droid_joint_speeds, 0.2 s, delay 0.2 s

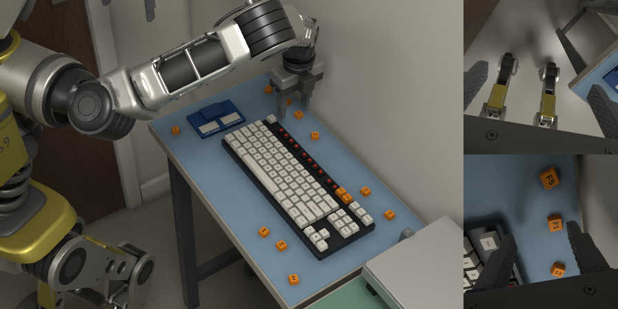R joints -51 136 15 87 -52 52 -51, 464 -395 40, 0 0 -100, 89 -46 0, 56. L joints 102 13 -82 92 103 -101 80, 404 -3 206, 0 0 -100, 0 -100 0, 110. Torso joints 389. Base. Camera -493 -780 1025, 58 33 -75, 50 -87 0

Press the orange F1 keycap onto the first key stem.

[-0.12, 0.01, 0.01, -0.03, -0.01, -0.08, 0.00, 0.49, 0.00, 0.00, 0.00, 0.00, 0.00, 0.00, 0.00, 0.00, 0.000, 0.000, 0.000, 0.00]
